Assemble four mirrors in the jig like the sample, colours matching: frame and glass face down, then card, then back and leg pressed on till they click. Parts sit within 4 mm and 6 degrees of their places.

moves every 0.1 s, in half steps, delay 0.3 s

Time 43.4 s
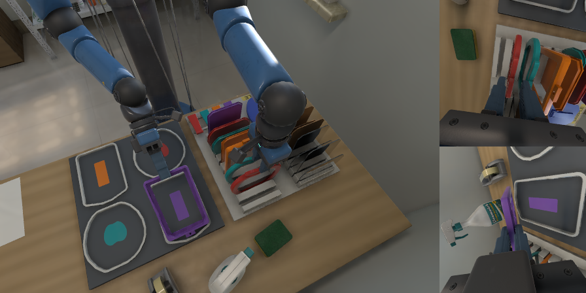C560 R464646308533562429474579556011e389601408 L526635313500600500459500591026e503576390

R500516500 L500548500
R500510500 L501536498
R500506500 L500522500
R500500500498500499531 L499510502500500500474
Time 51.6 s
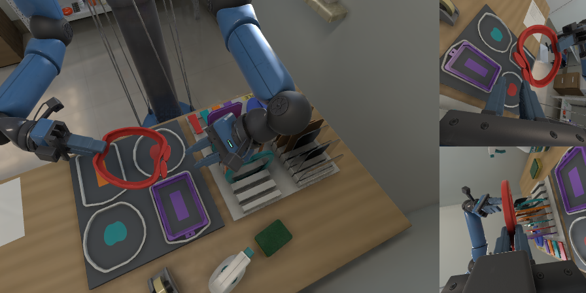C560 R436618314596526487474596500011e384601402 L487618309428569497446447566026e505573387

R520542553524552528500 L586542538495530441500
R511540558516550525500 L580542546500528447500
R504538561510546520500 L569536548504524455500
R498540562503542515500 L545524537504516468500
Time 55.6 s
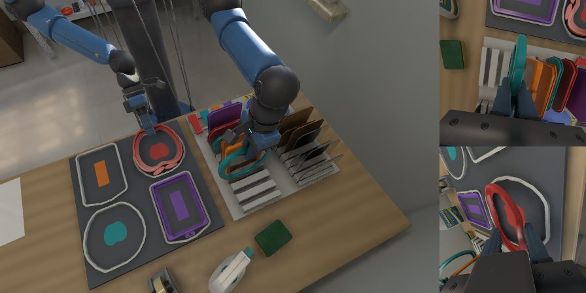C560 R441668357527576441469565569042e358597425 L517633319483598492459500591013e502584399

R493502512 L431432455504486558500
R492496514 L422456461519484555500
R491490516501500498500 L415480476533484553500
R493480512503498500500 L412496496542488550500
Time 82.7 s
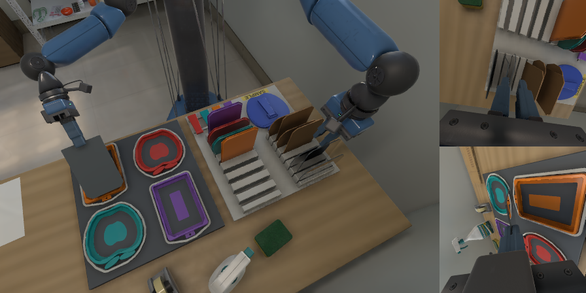C560 R398648334534565432472576559002e423601439 L568632329489599503454493589015e550565403

R500498500
hold
L499500502
hold
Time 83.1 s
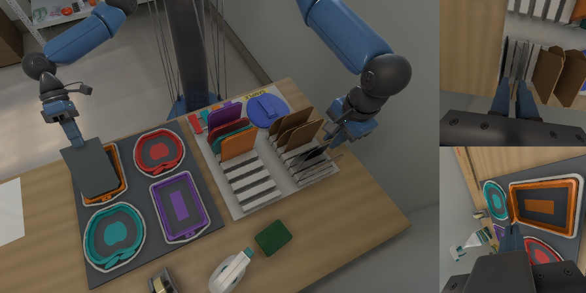C560 R397649334531567433473574561002e423601440 L574634328500600500459500591015e550567404

L499500502
R502496501
L499500502
L499500502
hold
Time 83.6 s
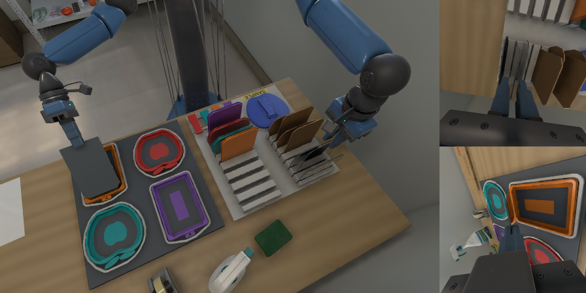C560 R397649334531567432473574561002e423601440 L574634328500600500459500591015e549568404

hold
R500504500 L500516500
R500510500 L500530500
R498514499 L500538500
R497518500 L500538500
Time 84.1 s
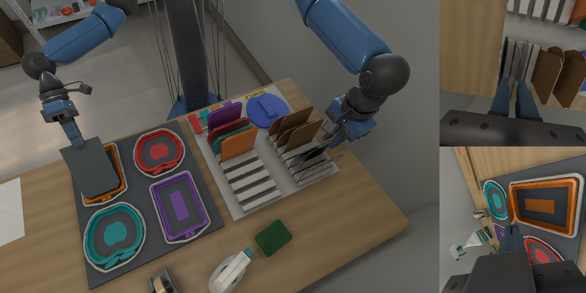C560 R397649334531567432473574561002e423601440 L573635328500600500459500591015e549568404

R499516502 L500528500
R499510502499500502528 L500514500500500500484
L502504501
L502500501
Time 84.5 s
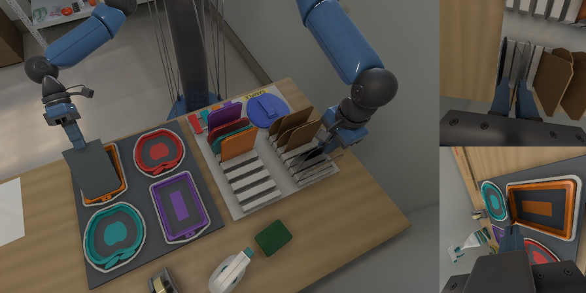C560 R396652334531567432473574561002e423601439 L573643329500600500459500591015e550566403

hold
hold
hold
R500502500 L500496500
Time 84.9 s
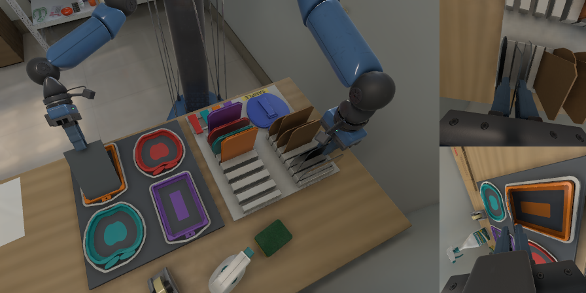C560 R396653334531567432472574561019e423601439 L573644329499600500459500591007e550564402

R498512506504500501500 L499480502
R495526514509500504500 L497462500499500502500
R491540518514500508500 L488450496496500509500
R491552521518500509500 L477446490490500523500
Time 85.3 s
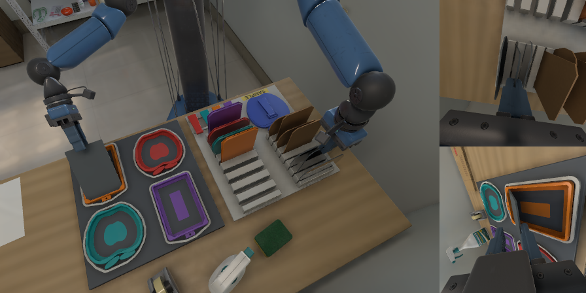C560 R396654334531567433472574561030e423601439 L574644328500600500459500591001e550565402

R491554518518500509500 L462454484482500539500
R493552515517500508500 L449464478478500551500
R496544509515500507500 L442466474475500559500
R497534508514500505500 L435466470476498562500
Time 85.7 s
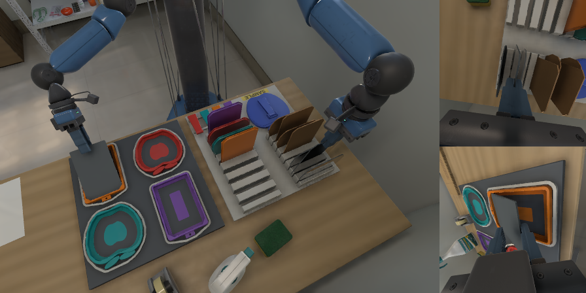C560 R395663338527576441468565569030e422601438 L570633327487599494459500591001e550568405

R497522508508500503500 L422464473488490559500
R496512509503500502500 L407458477502484557500
R492504514 L392454480518480556500
R492498517 L383452486532478554500
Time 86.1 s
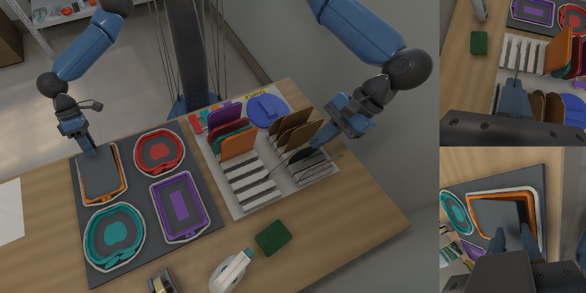C560 R394672340523583449466556575030e421601435 L556626321447582478458497591001e555568407

R492488517 L380452496538482552500
R496476515500498497500 L383456509541488552500
R514458505493490492500 L387460522545494550500
R535444494487480487490 L392466533549498548500
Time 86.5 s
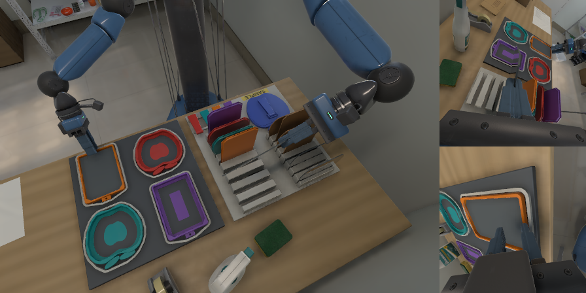C560 R392673343523584450465555576030e421601436 L532616318421558479452463580001e553565404

R560434480479468479500 L398474548550506543500
R579426472472458471500 L408478555548512539500
R589420472467454467500 L428482551540512530500
R591418476463452467500 L450490542530512520500
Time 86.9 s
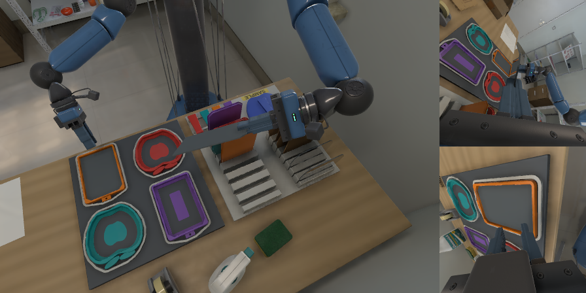C560 R397663343534578447462563568030e422601439 L507608323405531492470424557001e546566402

R591414484461452465500 L473496525517508513500
R588412490461454465500 L491496508
R586412495460454467500
R582412497458454466500 L500500503500500500500
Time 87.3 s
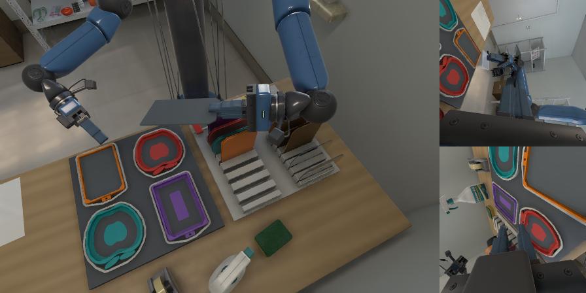C560 R417646337568552448461585534020e420601435 L493605334401512507492407535001e540569403

R579410502458456466500
R575412504458458466500
R565422504463462469500
R552436504469468474500
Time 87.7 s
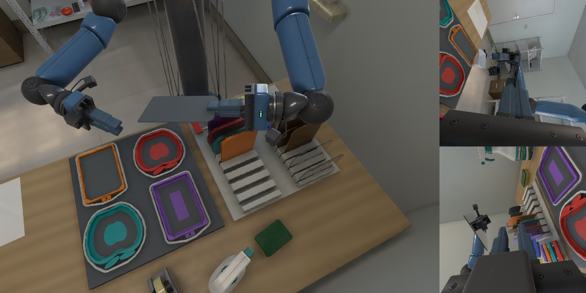C560 R435626336592518466479598495020e417600427 L493605334401510507493406534001e539569403

R533460503482480484500
R516480502492490491500
R505492504
hold
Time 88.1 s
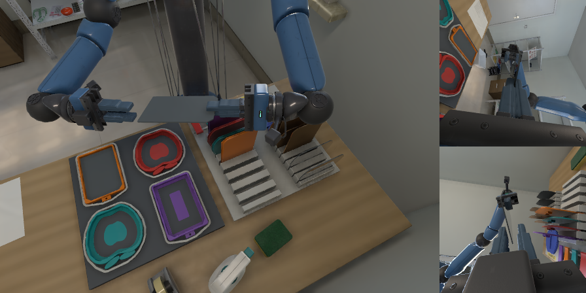C560 R448611337599492490504594467020e416598418 L493605334401510508493406534001e539569403

hold
R500500500
hold
hold
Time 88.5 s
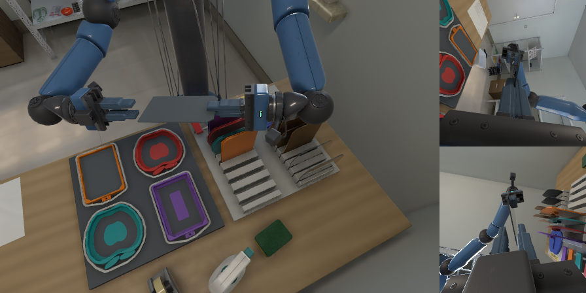C560 R449609337599489493508594466020e416597416 L493605334401510507493406534001e539569403

L500498500
hold
L500498500
L502498501
hold
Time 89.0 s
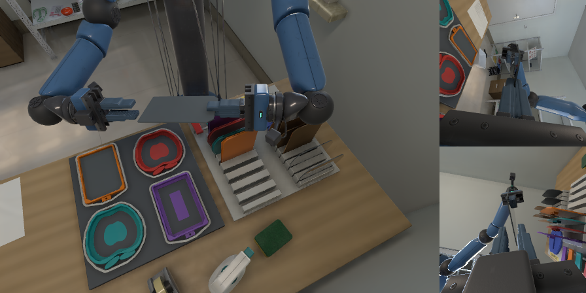C560 R450609337599489493507594466020e416597416 L493605334401510507493406534001e539569403

hold
R500498500 L500498500
Re502508501 Le499512504
Re502516504 Le497526510
Re501524506 L499498502e497538513
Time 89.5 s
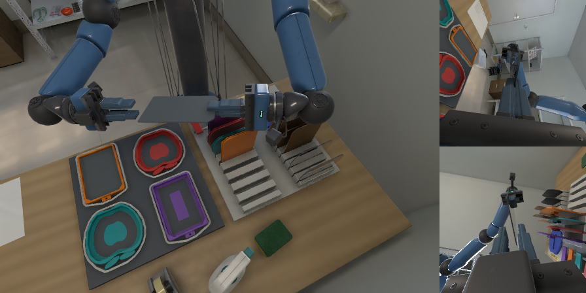C560 R449609337599489493507594466020e416597416 L493605334401510507493406534001e539569403

Re501528506 Le497542513
R502496501e502534507 Le497546513
Re501538506 L500496500e499548512
Re502540504 Le499550512
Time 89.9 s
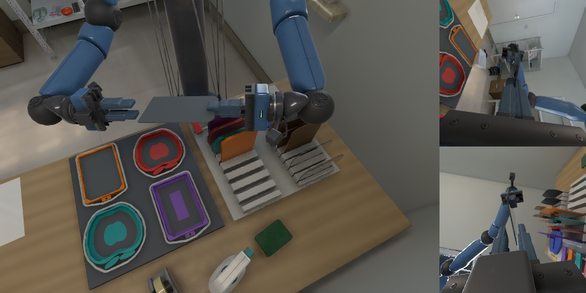C560 R449609337599490493507594466020e416600416 L493605334401511507493406534001e539574404

Re500540503 Le498548509
Re500540503 Le498546506
R499500502e500540500 Le499544504
Re500536500 Le500540503
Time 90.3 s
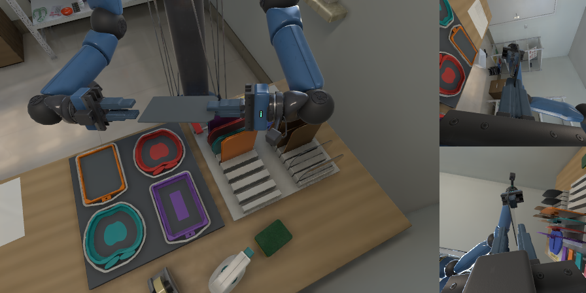C560 R450609337599490493507594466020e416608417 L493605334401511507492406534001e538584407

Re498532499 Le500534500
Re500526497 Le500526500
R500500500e500520497 L500500500e500520500
Re498512499 Le500512500
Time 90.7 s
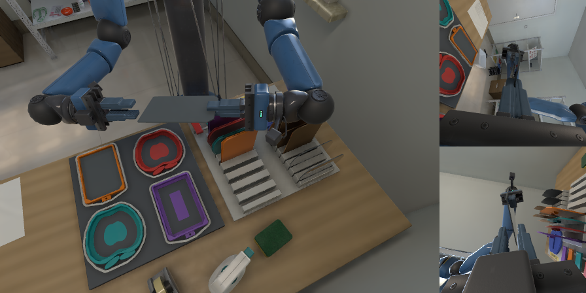C560 R450609337599490493507594466020e416617418 L493605334401511507492406534001e538594408

hold
hold
R516498499
R530496497
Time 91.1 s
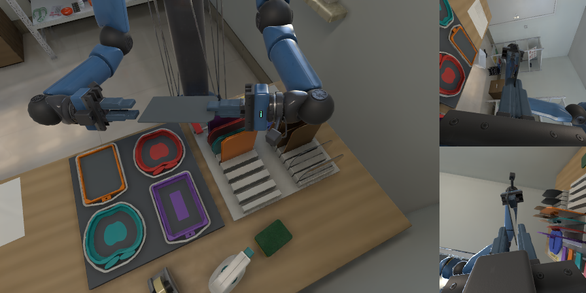C560 R450609337599490493507594466020e416622417 L493605334401510507493406534001e538599408

R538496496
R538496496 L502500501
R526496499
R512498501500500500480
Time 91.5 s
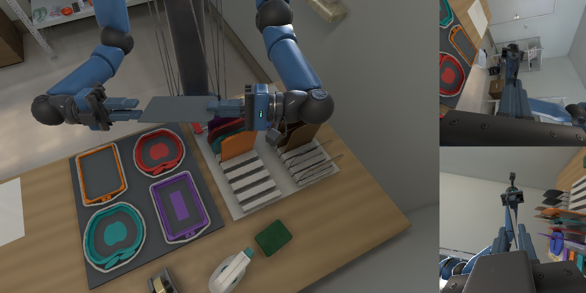C560 R453609337599489493507594466020e417622417 L493605334401510507493406534001e538599408

hold
R500500500
hold
hold
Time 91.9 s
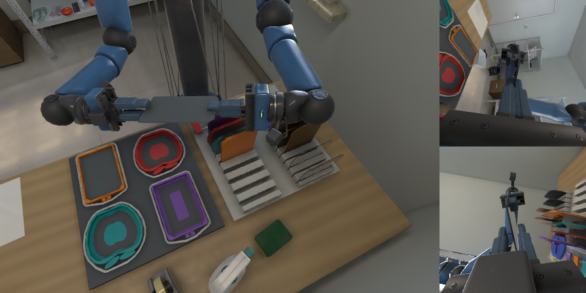C560 R459608336599490493507594466020e419622418 L493605334401510507493406534001e538599408

hold
L499498502500500500514
hold
hold
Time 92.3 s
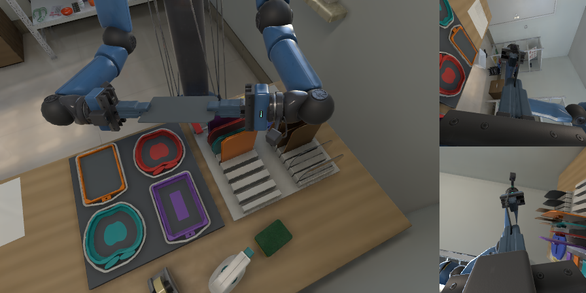C560 R459608336599489493507594466002e419622418 L493605334401511507493406534001e538599408

hold
hold
hold
R497500500500500500500 L503500500
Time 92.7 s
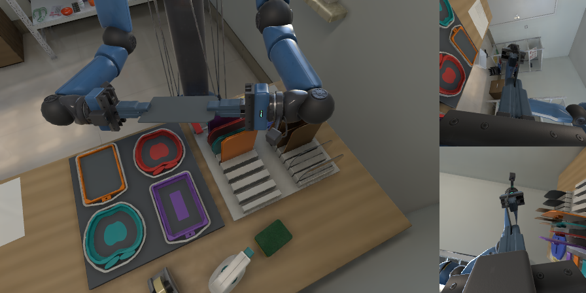C560 R459608336599490493507594466002e419622418 L493605334401511507492406534001e538599409

R490502497502502501500 L517504498498500499500
R483506492506506505500 L535512494496498492500
R490518480516514512500 L555534487490498480500
R502530464525524519500 L571556479483498467500
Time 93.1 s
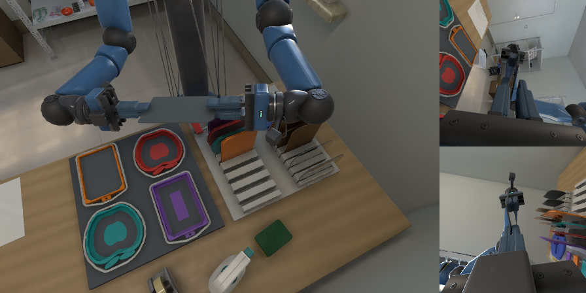C560 R458608336599490493507594466002e419622418 L493605334401511507493406534015e538599408

R516542452535534527500 L581572473475498453500
R526552447540540530500 L585580471470502444500
R527556445540546530500 L585576471466508442500
R523562450537550528500 L585568474468514440500
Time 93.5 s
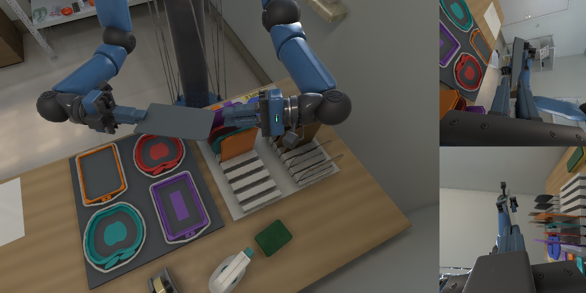C560 R456612331598501481495597477002e419622419 L504612331403525505479411541015e543595406

R517566455533552525500 L585560477472520441500
R513568457530554523500 L590552478474522442500
R508574463527558521500 L596544483478526440500
R503576470523560520500 L605538487480528440500
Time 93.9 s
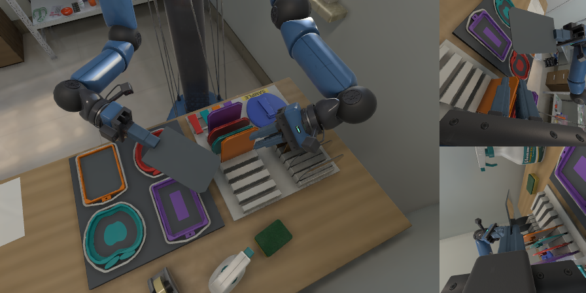C560 R462625319583532455471595513002e422624424 L523629324423563499450440562015e547590402

R500570477515552517500 L616532493486528442500
R499558484510542513500 L623528501492526444500
R499538494504526508500 L620522508499524449500
R500516497500510503500 L607516514503520457500
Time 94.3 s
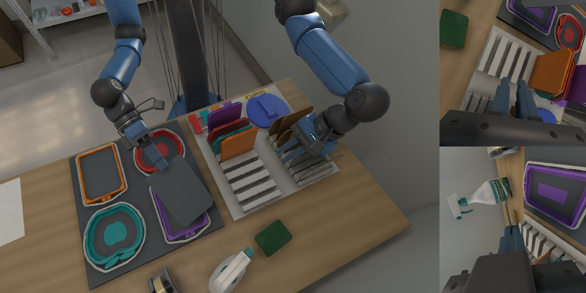C560 R463642311551555434469583546002e426624428 L544639320456590497445477580015e548585399

L576508513502512471500
R500498500500502500500 L543506510501506483500
L519502505
hold
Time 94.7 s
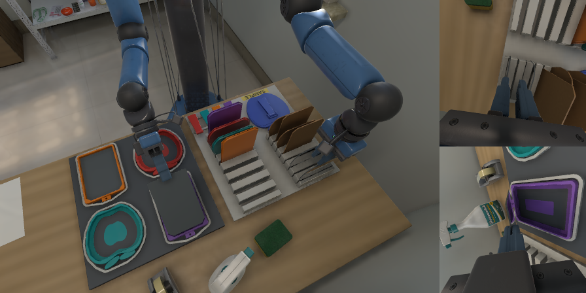C560 R463651309533561428474579556002e427624428 L570644321492600499457497590015e551582398

hold
hold
L499500502
R499500502 L499502502
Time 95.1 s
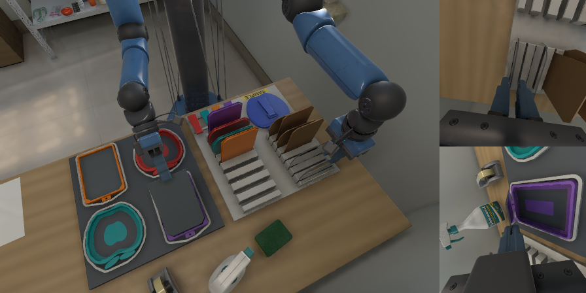C560 R463650308532561428475579556002e427624428 L576645322500600500459500591015e552583399

R499504502 L499514502
R499510502500498500500 L499528502501500498500
R499514502 L500538500
R497516500 L500540500
R499516502 L500528500
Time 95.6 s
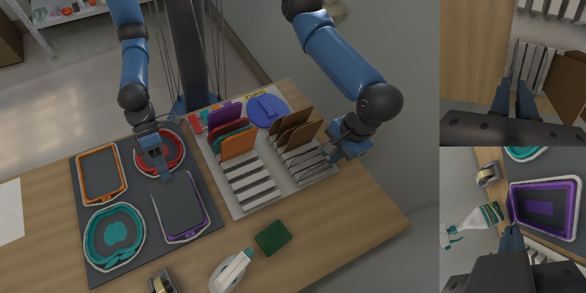C560 R463651309532561428475579556002e427624428 L576647323500600500459500591015e552583399

R500510500500500500528 L500514500500500500485
R500504500
hold
R499500502
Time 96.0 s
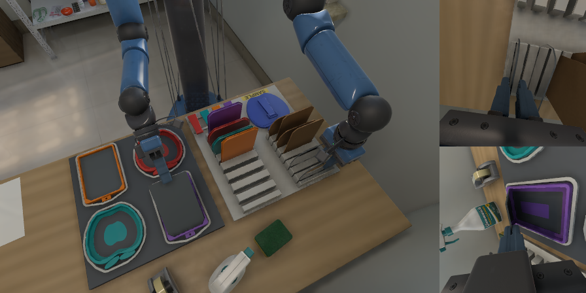C560 R463655309533562428474579556002e427624429 L576654323500600501459500591015e552581397

hold
hold
R499502502 L500496500
R498512506506500502500 L499482502
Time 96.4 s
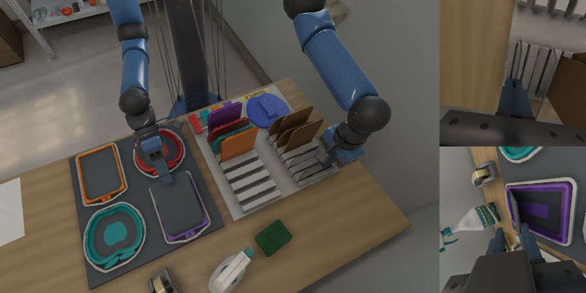C560 R463655309533562428474579556030e427624429 L576655323500600501459500591002e552580397

R494528511514500505500 L497462500499500502500
R493542515518500509500 L485448493494500511500
R492552517522500511500 L467438485490500523500
R495554514523500513500 L442442474482500539500
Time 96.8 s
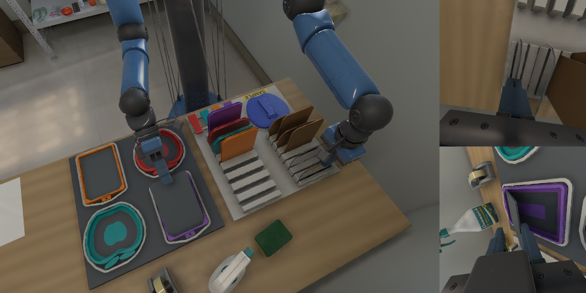C560 R463657309532564431473577559030e427624429 L576652323500600500459500591001e552581397

R496548509523500510500 L422448463476500552500
R497534508515500507500 L412450460475498559500
R496522509509500504500 L408446465476496562500
R494512511 L401440478487492560500
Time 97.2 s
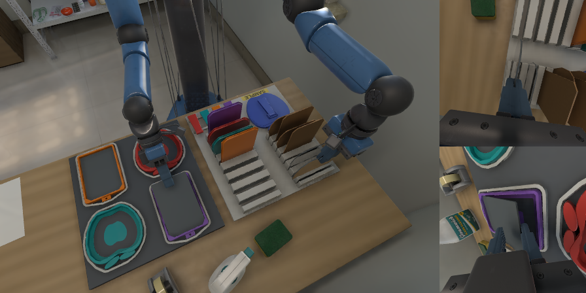C560 R461669312526577442468563570030e428624425 L566640318478597490459500591001e553583399

R495504514502500501500 L396436491502490560500
R492496517 L391432508518488559500
R491488518 L389432521532486557500
R492474517500496497500 L385436528540488553500
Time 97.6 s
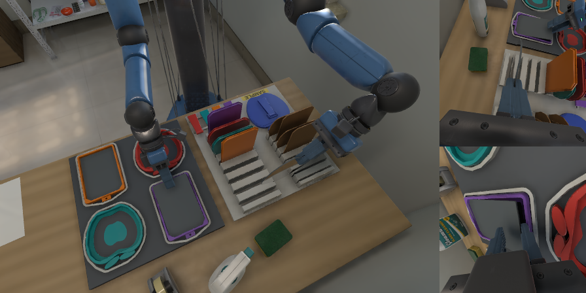C560 R460673314524581447466558574030e428623423 L546628312439576477456492590001e554585401

R493458515498490493500 L385440533545490550500
R492444514494476485500 L387450539549494548500
R487432513490464477490 L389460546553500546500
R482422514483456469500 L393474554554504541500
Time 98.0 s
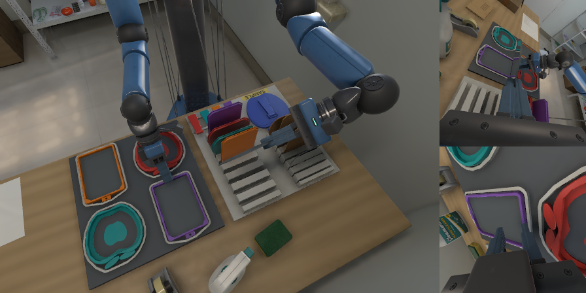C560 R459669318526581448465559573030e427624427 L521613317415550486459453578001e549588401

R477416517475450463500 L402484556552506537500
R474410518468452463500 L424492547542506527500
R474406521464454465500 L448498536531506519500
R481406525459456464500 L474500521517502511500
